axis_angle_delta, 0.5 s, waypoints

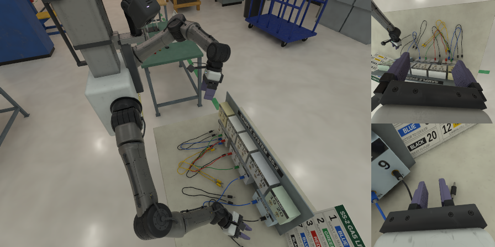R 427 -663 83, 68 -57 -47, -64 -77 0, 28. L 401 -165 524, -34 -21 -92, 17 94 -28, 94. Base. Camera 175 -768 1033, 13 66 -74, 96 -26 -6

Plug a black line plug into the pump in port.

right position: -4.0 -1.6 -2.6; rotation: -0.01 0.01 -1.00 18.5
left position: 0.0 0.0 0.0
